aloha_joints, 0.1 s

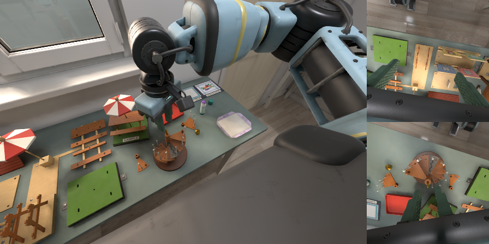R joints 132 29 -94 114 -77 88 -128, 421 -86 222, 0 0 -100, -53 85 0, 27. L joints 40 113 5 130 119 -89 38, 324 389 291, 0 0 -100, 0 100 0, 110. Torso joints 402. Base. Head -26 51. Camera 184 -33 521, 56 -27 -78, -43 -90 0
[0.694, 1.974, 0.083, 2.266, 2.072, -1.548, 0.663, 1.00, 2.309, 0.511, -1.633, 1.989, -1.335, 1.539, -2.232, 0.25, 0.402, 0.000, 0.000, 0.000, -0.447, 0.896]

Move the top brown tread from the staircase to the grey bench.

[0.693, 1.975, 0.084, 2.266, 2.072, -1.548, 0.663, 1.00, 2.283, 0.512, -1.649, 1.995, -1.366, 1.522, -2.229, 0.24, 0.402, 0.000, 0.000, 0.000, -0.446, 0.896]
